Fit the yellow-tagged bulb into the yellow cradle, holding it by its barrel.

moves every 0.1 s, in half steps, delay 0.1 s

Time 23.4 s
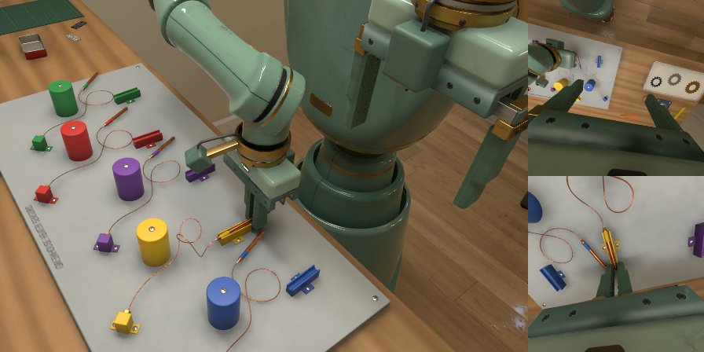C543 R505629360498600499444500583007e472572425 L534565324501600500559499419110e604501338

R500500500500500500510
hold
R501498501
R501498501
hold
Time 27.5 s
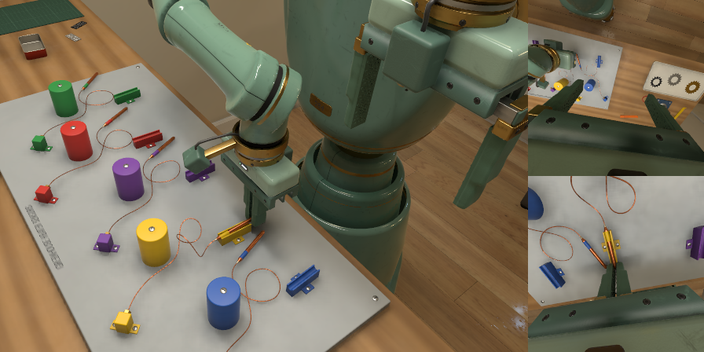C543 R505628360499600500441500581004e472571425 L534565324501600500559500419110e604501338

R501500499484520523500e501484496
R501502499483522528500e507472490
R501502499489510517500
R501502501501492499500
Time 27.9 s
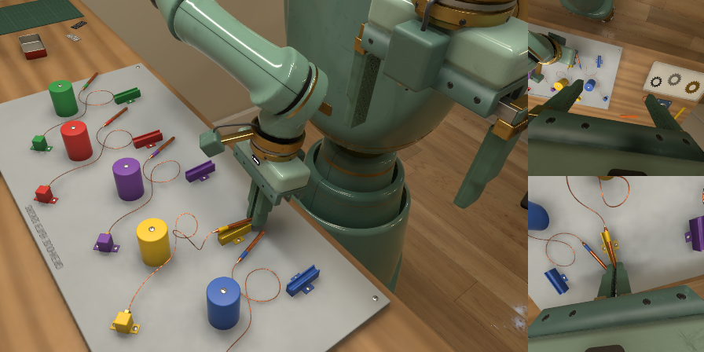C543 R505628360482598490453500588004e473567424 L534565324501600500559499419110e604501338

R500502503509484484500
R500502503513486480500
R499502501509490484500
R500500500505496491500
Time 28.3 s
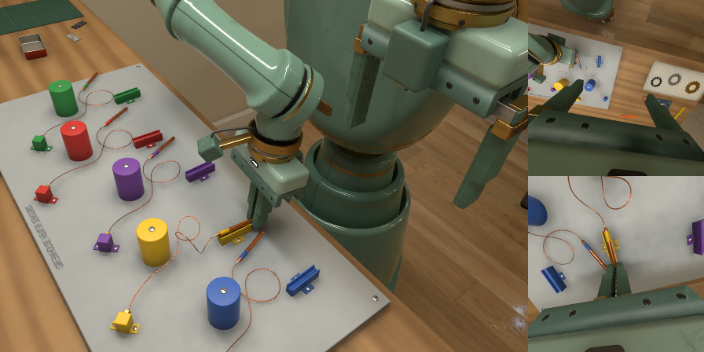C543 R505629360492600496445499583004e472569425 L534565324501600500559499419110e604501338

R500500500501500499513
R501500501500500500500
hold
hold
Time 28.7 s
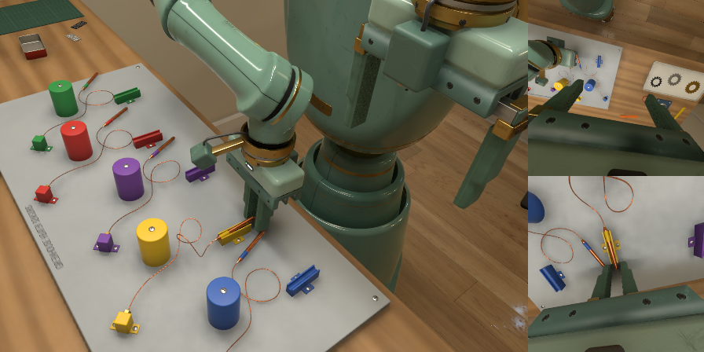C543 R505629360495600497444500583017e472569425 L534565324501600500559500419110e604501338

hold
hold
R499496501503498497500
R499494501503496494500
R499494501504496493500
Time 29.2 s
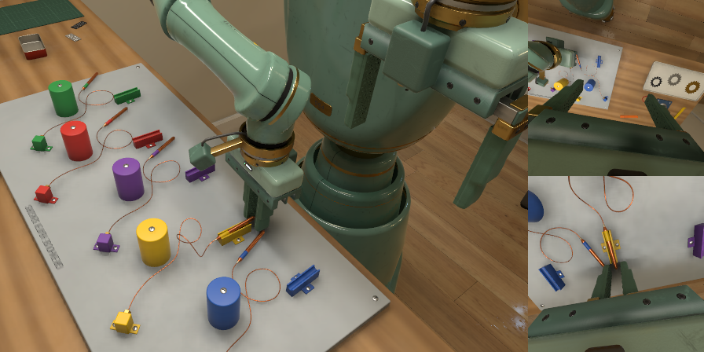C543 R505629360497600498443500582017e472569425 L534565324501600500559500419110e604501338

R500494503505496494500
hold
hold
hold
R499498501499500499482
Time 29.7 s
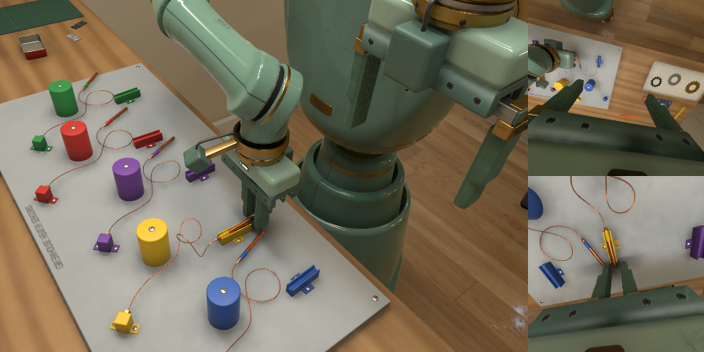C543 R505628361499600500441499581017e472568425 L534565324501600500559499419110e604501338

hold
R501500501500500500500
hold
R501500501497504506500
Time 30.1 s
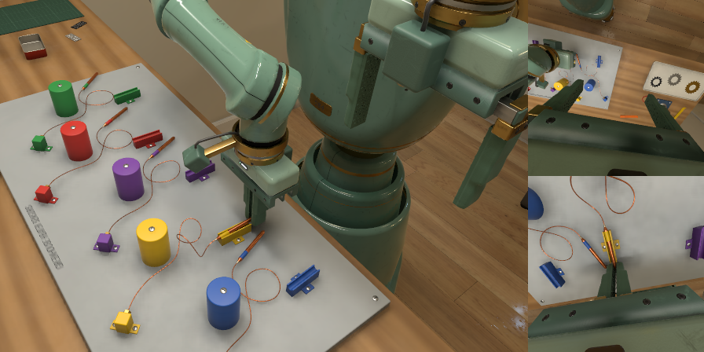C543 R505628361500600500441500581004e471568425 L534565324501600500559499419110e604501338

R501500499489512517500
R503500497484516523500
R503500497484516526500
R501500499484516529500
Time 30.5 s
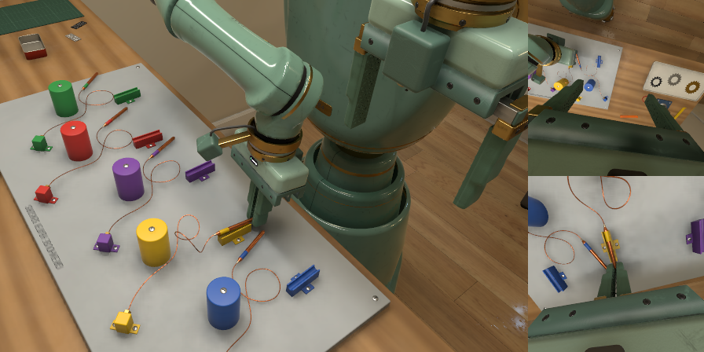C543 R505628360484598491450500586004e472567424 L534565324501600500559499419110e604501338

R499500499484518529500
R500500500
R501500501503494494500
R500500503511484480500
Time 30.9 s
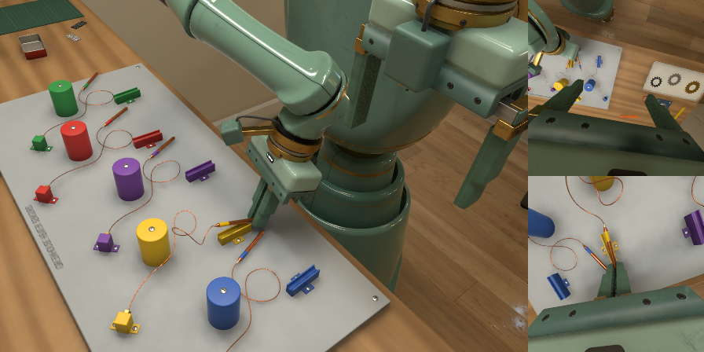C543 R505628360474596487455500589004e474566423 L534565324501600500559500419110e604501338

R500500503515482475500
R500500503513486477500
R501502501512490478500
R500502503509494484500
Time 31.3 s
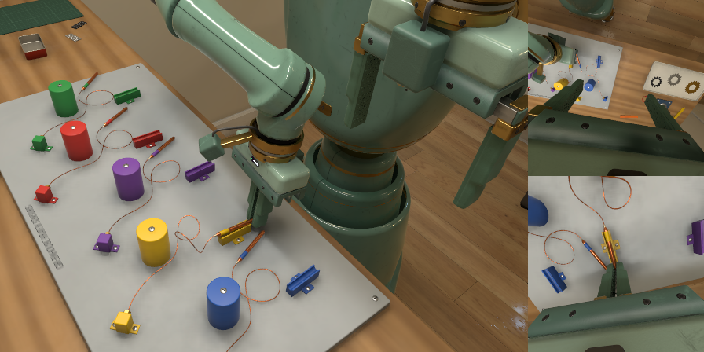C543 R505629360492600495445500584004e472568425 L534565324501600500559500419110e604501338

hold
R500500500501498499513
hold
hold
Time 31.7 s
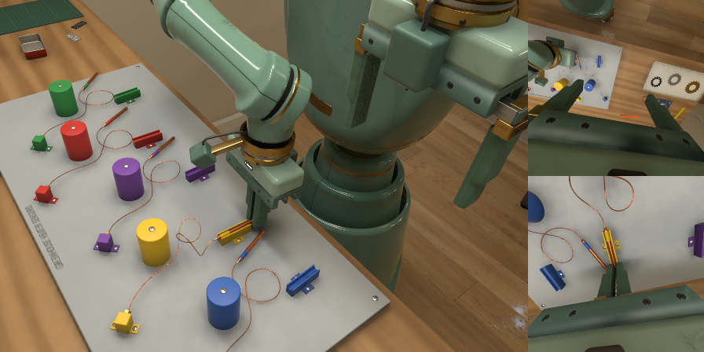C543 R505629360495600497444500583017e472568425 L534565324501600500559500419110e604501338

hold
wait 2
R499496501501500499500
R499494501504498496500
R499494501504496493500
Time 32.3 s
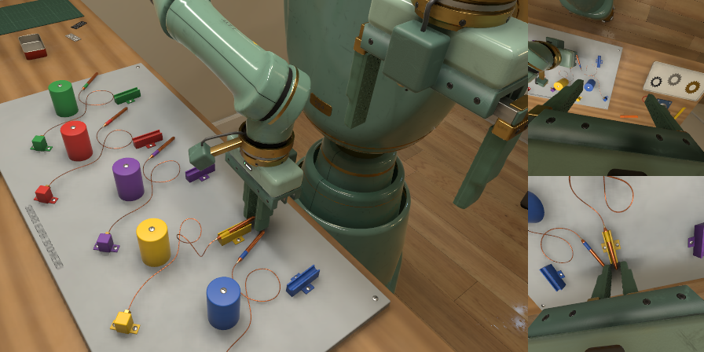C543 R505628360497600498443500582017e472568425 L534565324501600500559499419110e604501338

R499494501504496493500
hold
hold
R501498501
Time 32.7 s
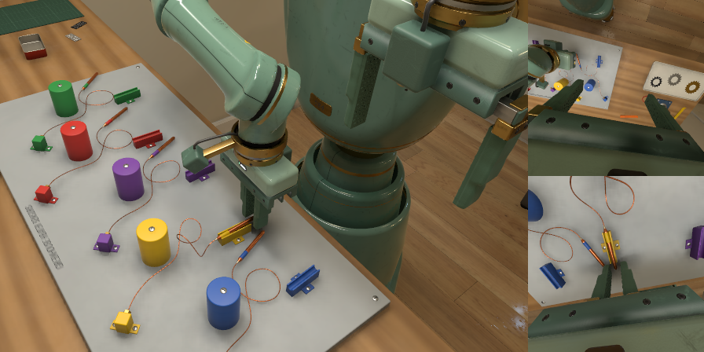C543 R504628360500600500442500581017e471568425 L534565324501600500559499419110e604501338

R501498501500500500482
hold
hold
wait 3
R500500500496502507500
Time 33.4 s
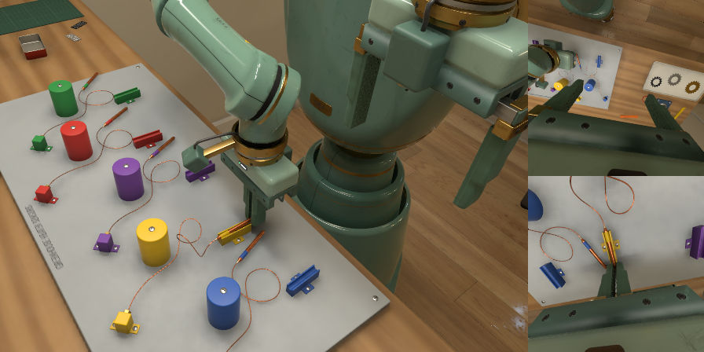C543 R504628360500600500442500581004e471568425 L534565324501600500559500419110e604501338

R501500499488510519500
R504500498483516525500
R503500500483516528500
R501502499484516529500
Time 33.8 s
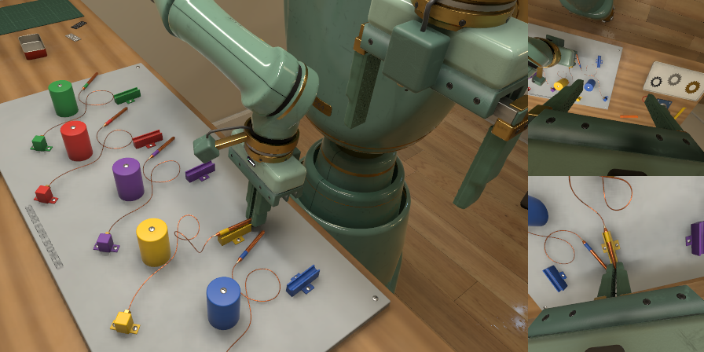C543 R505628360486599492448500586004e472566424 L534565324501600500559500419110e604501338

R501502499485518527500
R500500500488514522500
R501498501495506512500
hold
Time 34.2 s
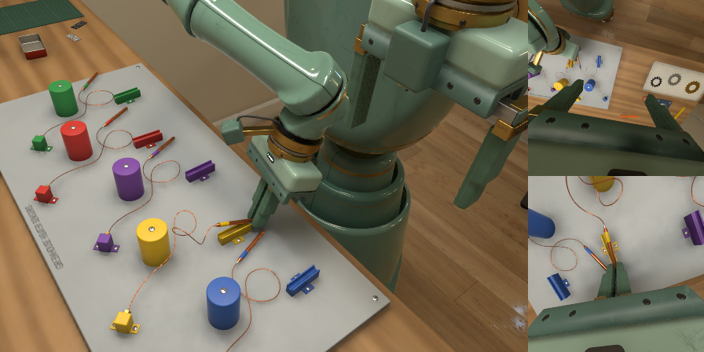C543 R505628360468593485458500591004e476564422 L534565324501600500559500419110e604501338

R499500501
hold
hold
hold
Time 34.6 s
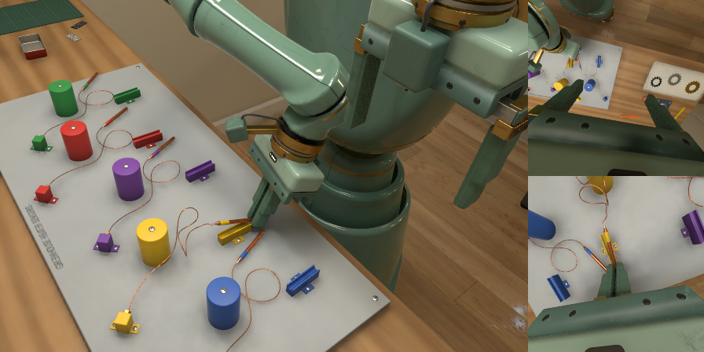C543 R505628360467593485458500591004e476564422 L534565324501600500559500419110e604501338

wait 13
R501496501507494487500
R503494503512488476500
R503494503516484471500
R503496503516484471500
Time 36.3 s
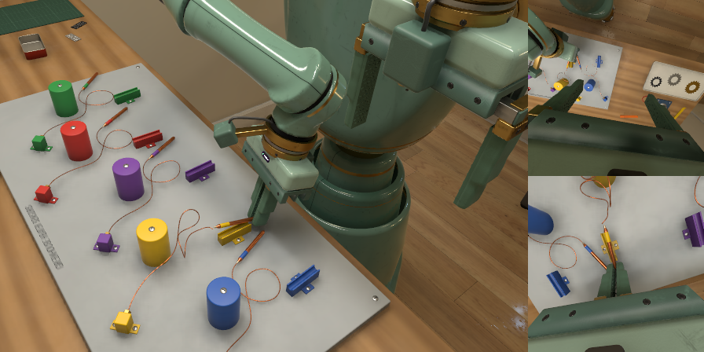C543 R505628360482598491451499587004e473566423 L534565324501600500559499419110e604501338

R500494503516486471500
R499492501516488474500
R499494501509494484500
hold
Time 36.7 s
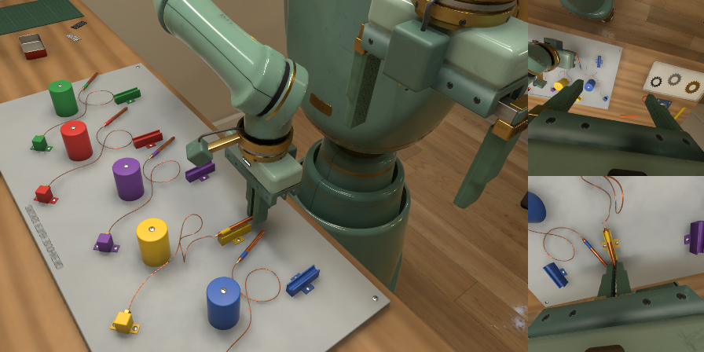C543 R505627360500600500444500583004e472567424 L534565324501600500559499419110e604501338

hold
R500500500
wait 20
R497496497507498490500
R493492496513498480500
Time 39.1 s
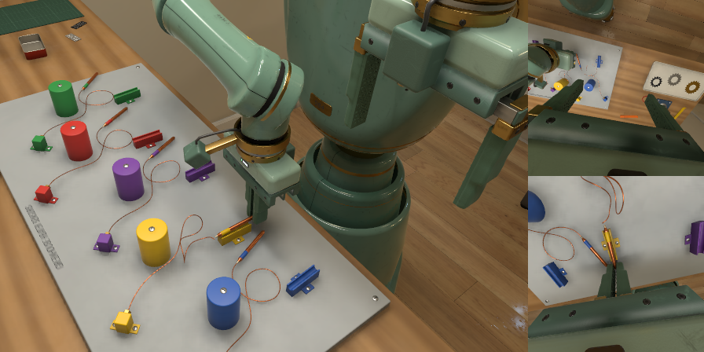C543 R505627360501600501444500583004e472567424 L534565324501600500559499419110e604501338

R490490493517498475500
R491492495513500480500
R501500501500500500500
R513510509487500520500
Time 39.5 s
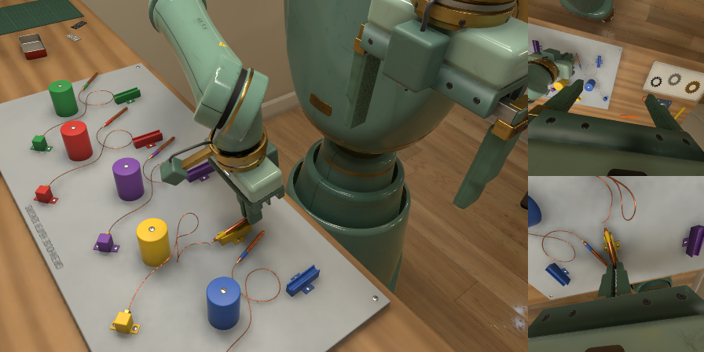C543 R503625359516598511444500583004e474566423 L534565324501600500559499419110e604501338

R512516508480500530500
R503520503478500529500
R500514500486500517500
R501504501496500507513
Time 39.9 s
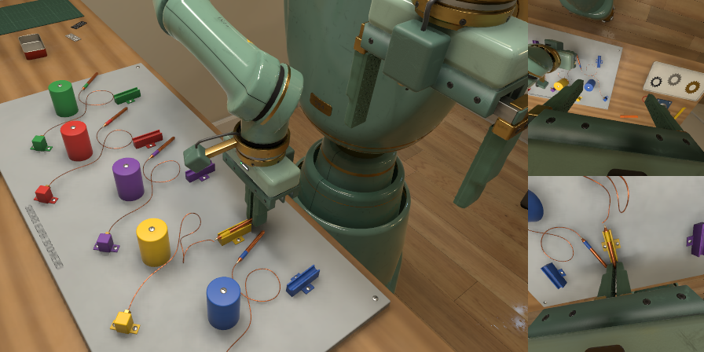C543 R505629360496600497443500582004e471567425 L534565324501600500559500419110e604501338

hold
hold
hold
hold
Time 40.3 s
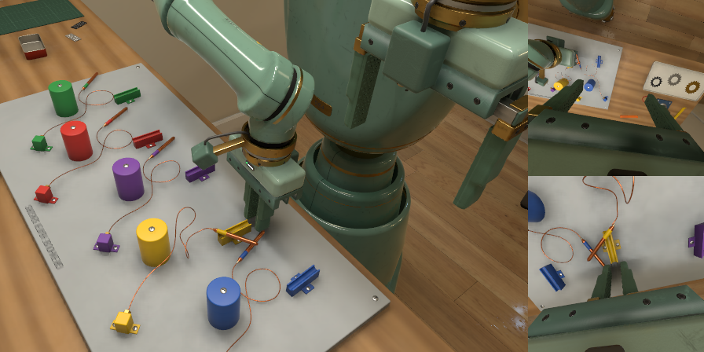C543 R505629360494600497443499582017e472567424 L534565324501600500559500419110e604501338

hold
hold
hold
R501486501
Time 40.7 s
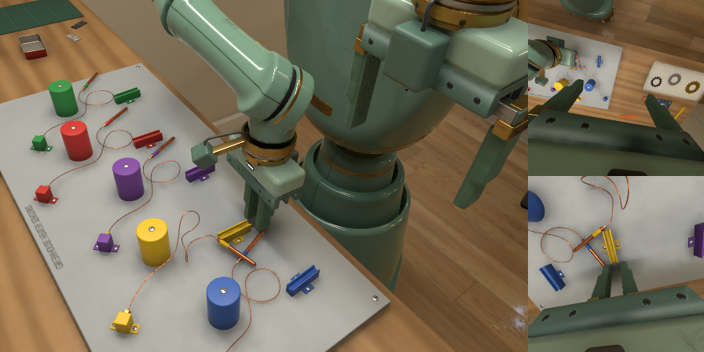C543 R505629360494600497443499582017e472567424 L534565324501600500559500419110e604501338

R501470501501502499500
R500454492503518494500
R498444482505532491500
R496454480504532493500
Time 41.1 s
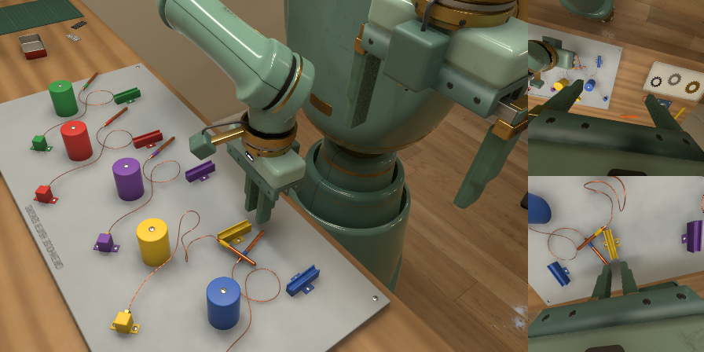C543 R505622359497600498451500587017e473562423 L534565324501600500559499419110e604501338

R498468485501526496500
R498484493
R501494499500504500500
hold
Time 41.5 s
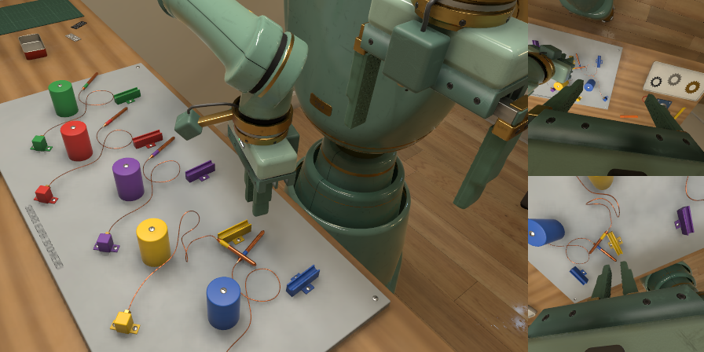C543 R504616356500600500465500594017e474560422 L534565324501600500559499419110e604501338

hold
hold
R489496512 L497504503500514500500e502516486
R478492523500498500500 L493510504500530500500e502532472
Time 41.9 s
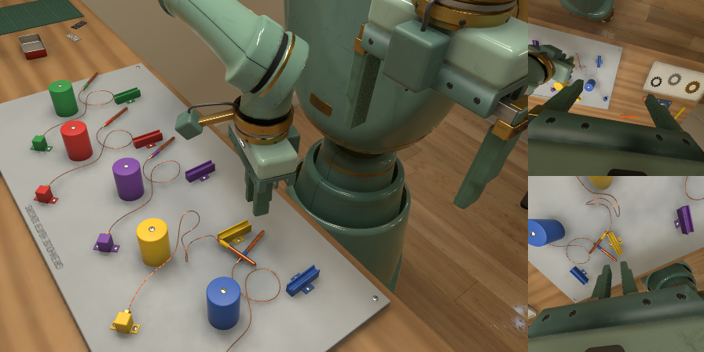C543 R504616357500600500465500594017e473560423 L534565324501600500556500417110e604502337

R459488541500496500500 L486520509500554500500e496538466
R441482560501496499540 L481530512500578500460e486538465
R428478575501494499540 L478536515499594499460e480538465
R422476581501494499525 L477536516499600499460e476540467
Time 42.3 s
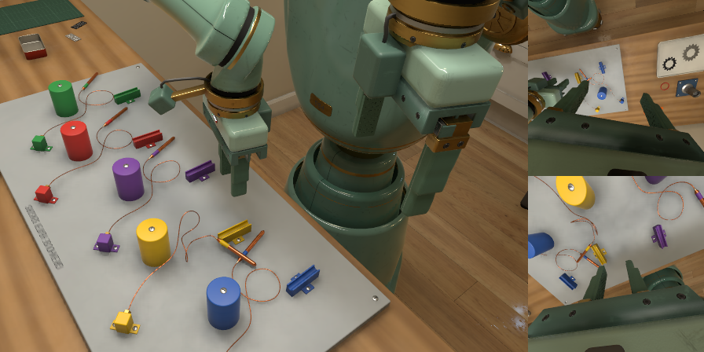C543 R492612369500600500462500592057e459558433 L530572326502600500505500400070e602510330

R418474582500494500500 L475538515499602499460e473538470
R418474582501494501500 L475538515499602499464e474536473
R424476579503494500500 L474538517499606499500e474534475
R435480570503494500500 L475538515500606500500e474534478
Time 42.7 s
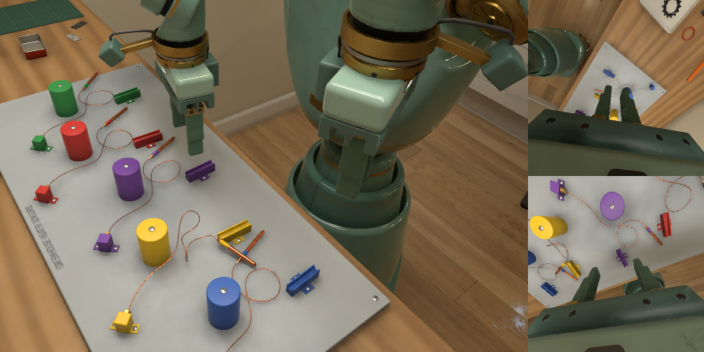C543 R475607386500600499458500591060e444554452 L524580330502600498433500426017e595518324

R451484553 L475540515499606501500e475536480
R470490532 L475538515497604500500e474536481
R486496515501498499500 L475538515497604500500e472536483
L474538514499604501500e475534485
